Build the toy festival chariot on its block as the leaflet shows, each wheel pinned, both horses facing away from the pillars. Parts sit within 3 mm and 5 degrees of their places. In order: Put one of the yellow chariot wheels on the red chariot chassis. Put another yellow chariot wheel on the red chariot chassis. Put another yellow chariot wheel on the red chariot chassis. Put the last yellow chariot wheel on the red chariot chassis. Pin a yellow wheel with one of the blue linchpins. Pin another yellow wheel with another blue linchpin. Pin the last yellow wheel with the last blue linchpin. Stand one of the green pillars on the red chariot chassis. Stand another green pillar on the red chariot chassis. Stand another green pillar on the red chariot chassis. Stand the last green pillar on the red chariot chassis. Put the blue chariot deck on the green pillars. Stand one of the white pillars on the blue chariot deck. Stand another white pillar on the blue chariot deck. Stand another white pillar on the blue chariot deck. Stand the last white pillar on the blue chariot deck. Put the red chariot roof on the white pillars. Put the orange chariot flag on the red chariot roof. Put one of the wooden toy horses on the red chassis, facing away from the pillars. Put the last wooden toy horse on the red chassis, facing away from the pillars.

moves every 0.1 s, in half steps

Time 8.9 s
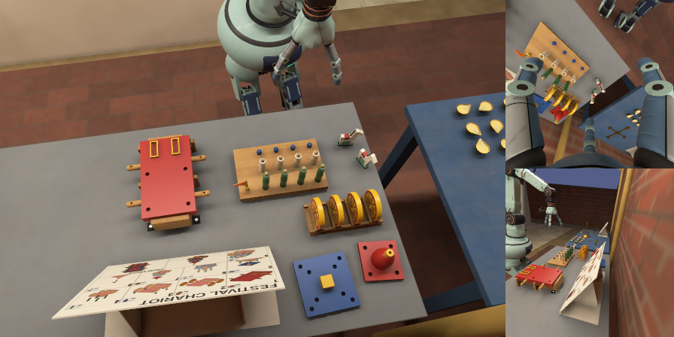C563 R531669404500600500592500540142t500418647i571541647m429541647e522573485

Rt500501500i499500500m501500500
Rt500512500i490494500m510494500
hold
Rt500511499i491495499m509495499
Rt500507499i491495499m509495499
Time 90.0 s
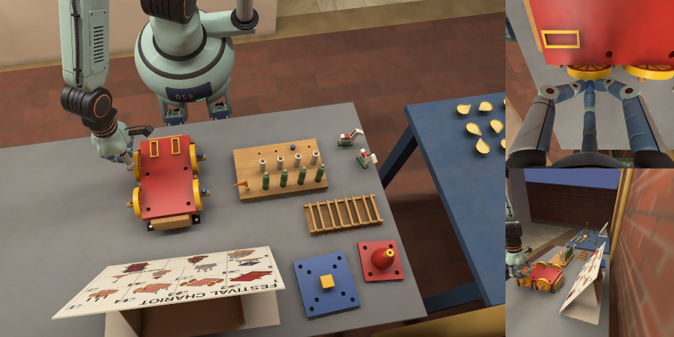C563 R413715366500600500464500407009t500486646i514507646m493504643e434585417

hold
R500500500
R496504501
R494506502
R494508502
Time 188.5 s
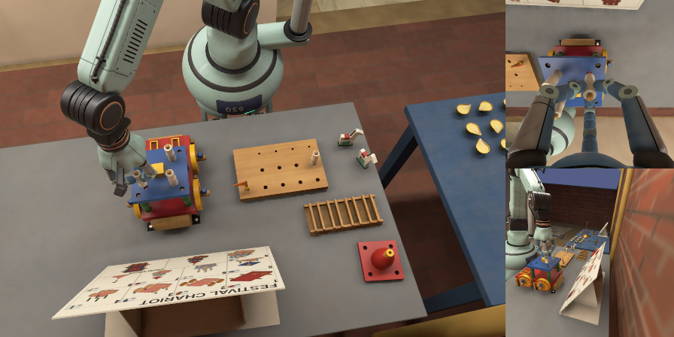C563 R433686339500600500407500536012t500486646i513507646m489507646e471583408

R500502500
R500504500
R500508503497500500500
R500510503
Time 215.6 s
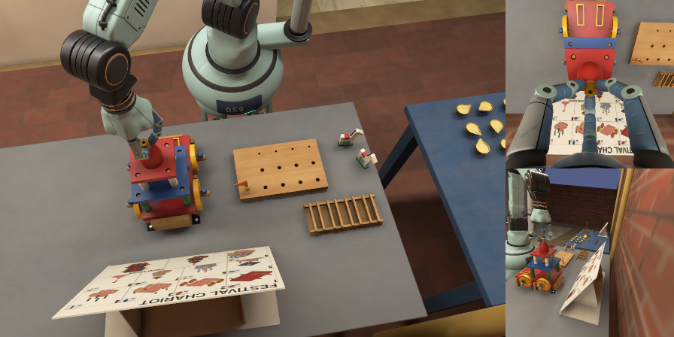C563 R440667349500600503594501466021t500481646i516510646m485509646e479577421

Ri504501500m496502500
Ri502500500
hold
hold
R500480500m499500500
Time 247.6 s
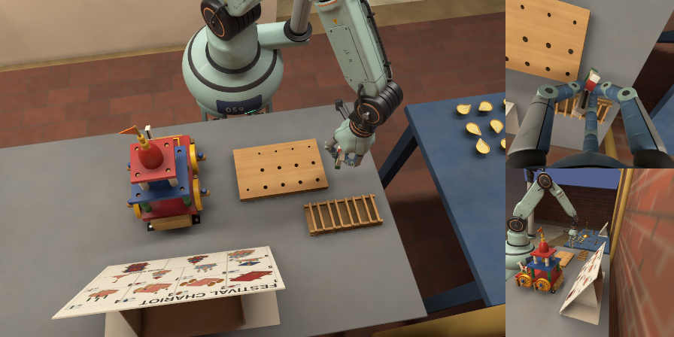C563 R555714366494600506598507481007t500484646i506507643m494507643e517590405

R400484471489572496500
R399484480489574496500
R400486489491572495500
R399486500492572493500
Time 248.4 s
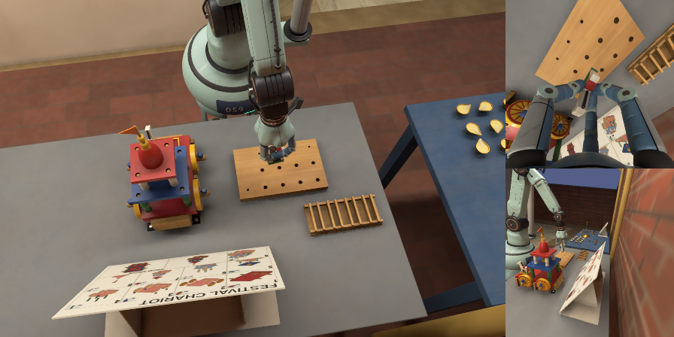C563 R510708366508600495526493404007t500484646i506507643m494507643e491577420

R397484524501572489500
R397486524501572489500
R399486523503572488500
R399486523505570486500
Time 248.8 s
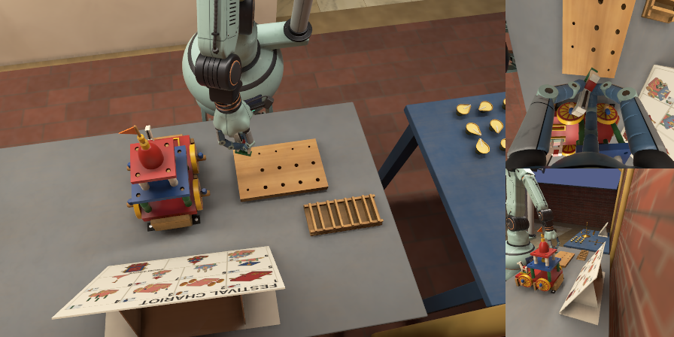C563 R490705371514599491478494403007t500484646i506507643m494507643e486574431

R397486521506570485500
R397486521506570485500
R397486521508570484500
R399486523509568483500
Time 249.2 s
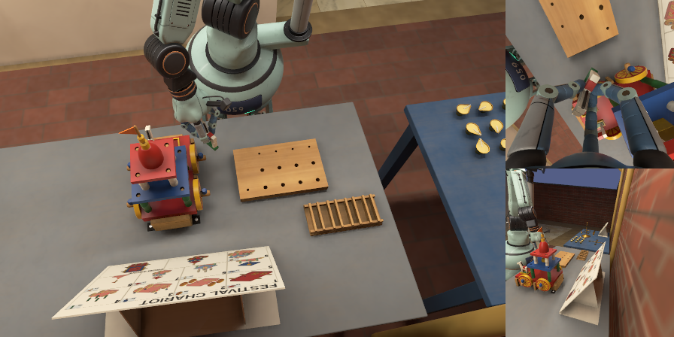C563 R465701376522596485426506433007t500484646i506507643m494507643e485574433

R396486522511568481500
R399490520511564481500
R409498517512558483500
R431524513510544487500
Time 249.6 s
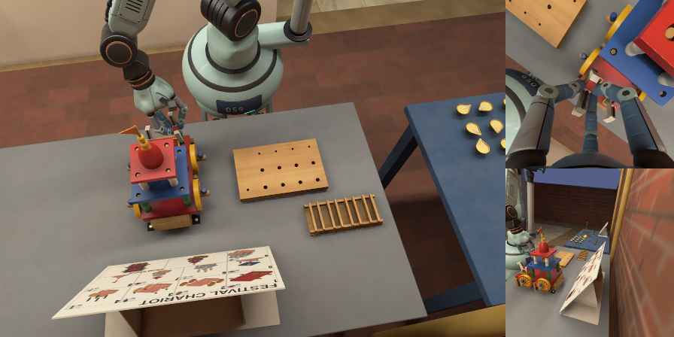C563 R444700381527594481406522473007t500484646i506507643m494507643e477575427

R455548507508530491500
R478552504505516496500
R493540501
R500522500i491490493m510489493
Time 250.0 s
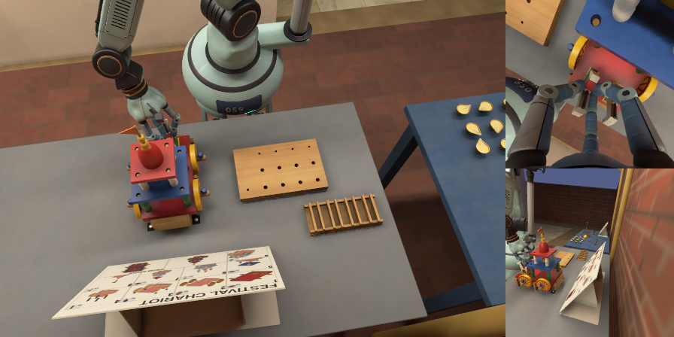C563 R440710382529594480405526484007t500484646i506507643m494507643e466579420

hold
hold
hold
R498502501
R498504504500498500500
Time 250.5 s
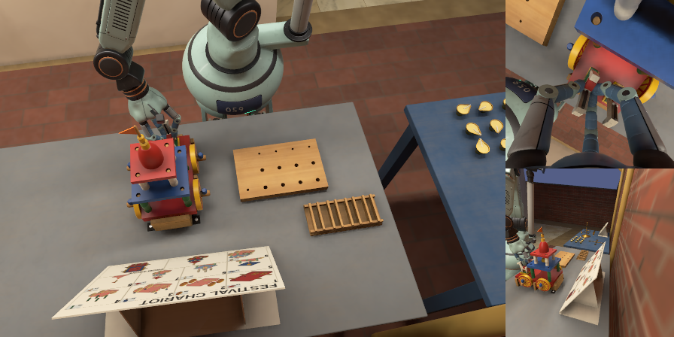C563 R440710382528594480405525484006t500484646i506507643m495507643e466579419

R498506504
R500506503
R498506501
R500508500
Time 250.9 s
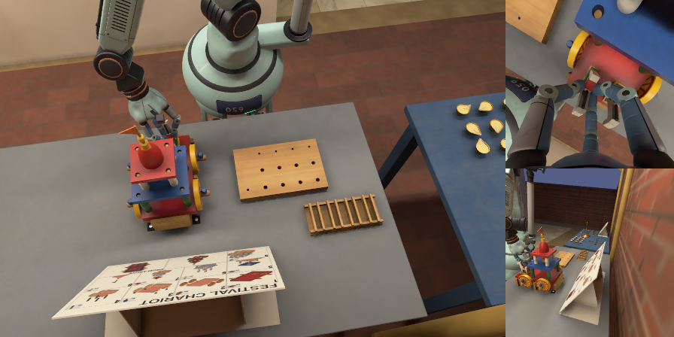C563 R440711382528594481405525483006t500484646i506507643m495507643e465580418

R500508500
R500506500
R500504500
R500502500500498500500
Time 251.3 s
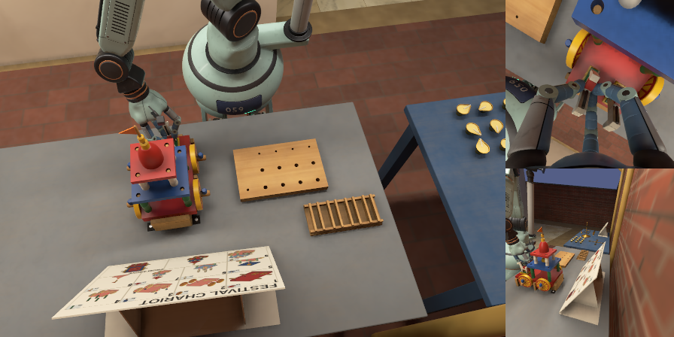C563 R440713382528594481405525483006t500484646i506507643m495507643e463581418

R498500501
R497500502
hold
R501502502501500504500
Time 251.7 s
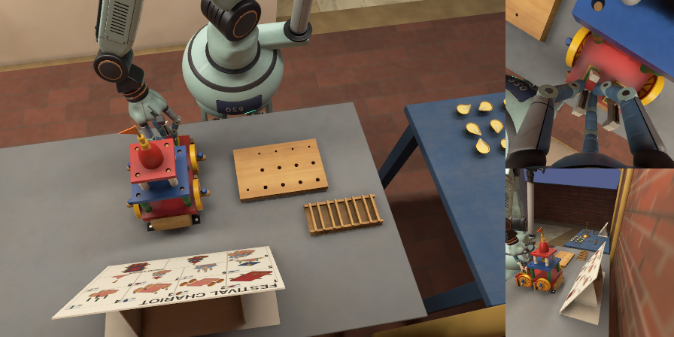C563 R439713383529594481405525482006t500484646i506507643m495507643e463581418

R503502500502500509500
R507504499504500515500
R509506498505500519500i489491492m510490492
R510506497505500519500
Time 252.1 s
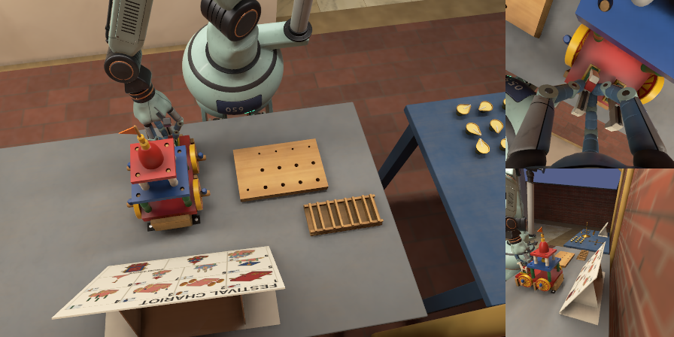C563 R440714383519597483403516483006t500484646i506507643m494507643e468579419

R508506497504500515500
R505506496502500509500
R502504496501500504500
hold
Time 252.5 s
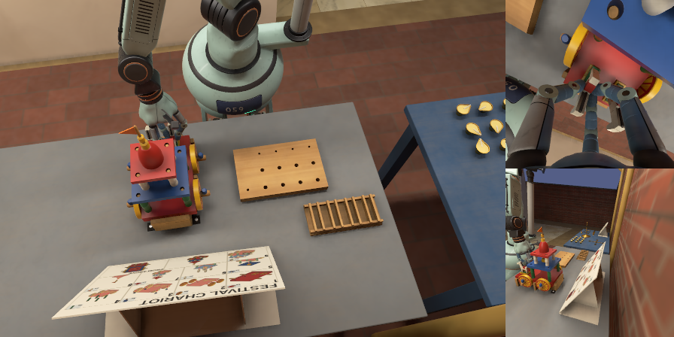C563 R441714382511598485402509483006t500484646i506507643m495507643e471578420

hold
R500500500
hold
hold
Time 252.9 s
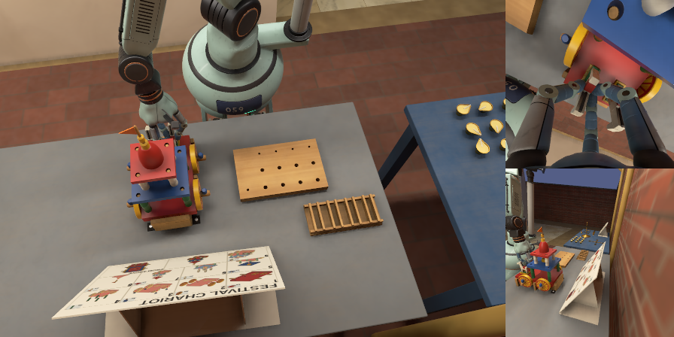C563 R441714382511598485402509483006t500484646i506507643m495507643e471578420

hold
Rt500513494i491492494m509492494
Rt500506498i496497498m504497498
Rt500499500i501500500m499500500
Rt500497500i503501500m497501500
Rt500495500i505502500m495502500
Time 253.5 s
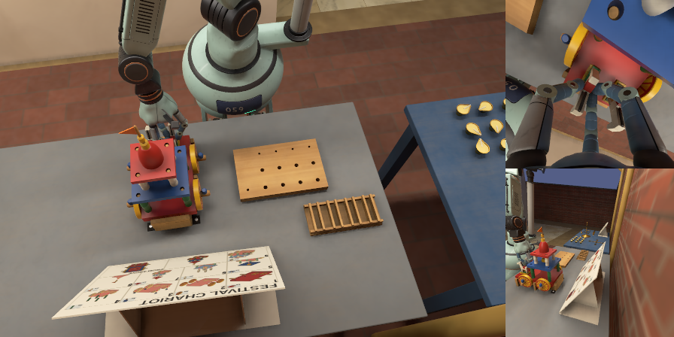C563 R441714382511598485402509483011t500481647i508508644m493508644e471578420

Rt500491499i511505501m488505501
Ri512505502m487505502
Rt500496500i510504503
Ri506502502m494502502
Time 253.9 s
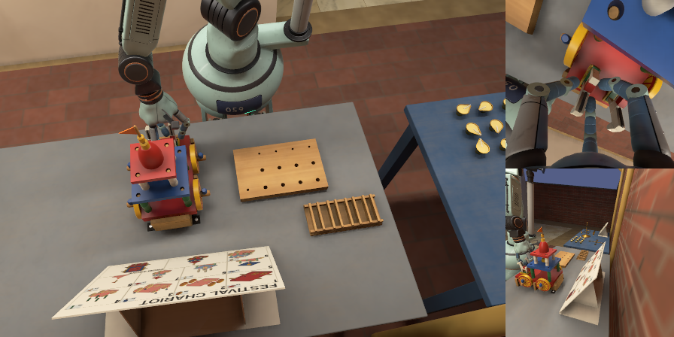C563 R441714382511598485402509483031t500474646i519512645m481512645e471578420

R499502498
Ri502500500m498500501
R499502498
R497500500i501500500
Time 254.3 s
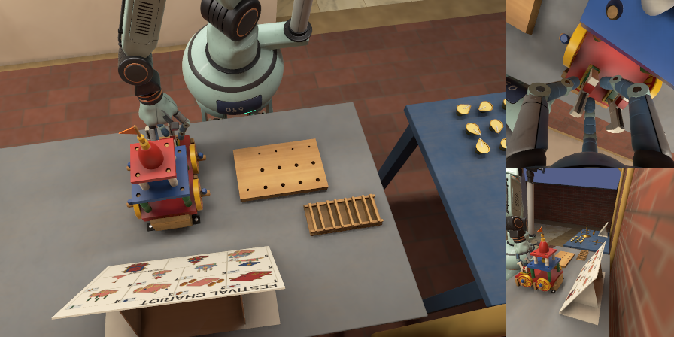C563 R441715382511598485402509483035t500474647i522513646m478513646e471579419

R497500500
hold
hold
R498482501
R498460504501500502500
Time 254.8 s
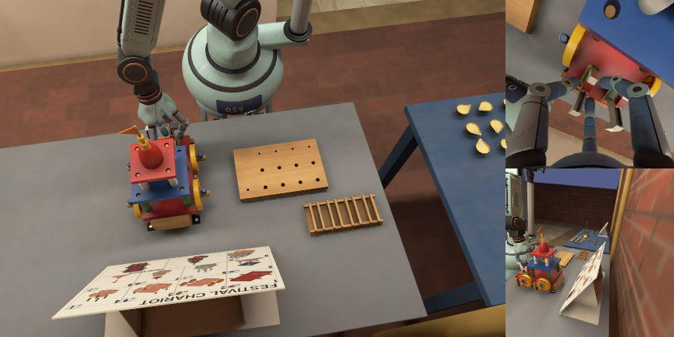C563 R441714382511598485402509483035t500474647i522513646m478513646e472578420

R498436514505500504500
R498420524509500505500
R497422538514500512500
R494432548518500514500t500494500i506503500m494503500
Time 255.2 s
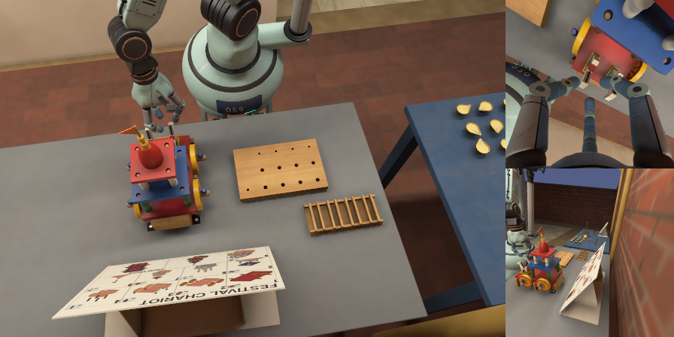C563 R440699386508599489402506483035t500474647i522513646m478513646e484574433

R495450542517500509500t500488500i511506500m489506500
R495468529513500507500
R497486515
R499498506504500502500
